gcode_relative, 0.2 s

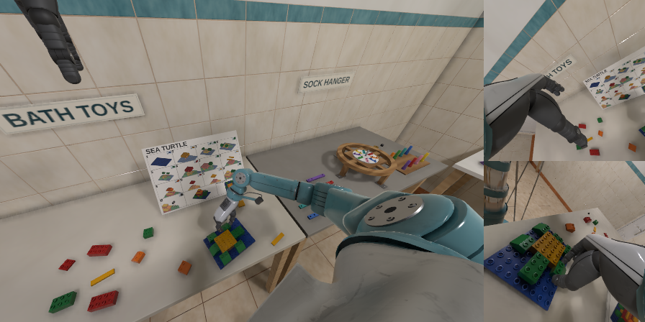R 420 -226 31, 0 0 -100, 1 100 0, 15, tips 16 26 124, 16 67 125, 7 45 63. L 472 -32 598, 0 0 -100, -100 0 0, 96, tips 15 12 123, 21 -106 124, 4 -106 125. Base. Camera 110 -55 635, 61 -50 -62, -63 -77 0

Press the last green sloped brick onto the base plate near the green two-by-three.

T1 G91 G1 X-0.2 Y-0.6 Z-0.1 A0.0 B0.0 C0.0 S0.2
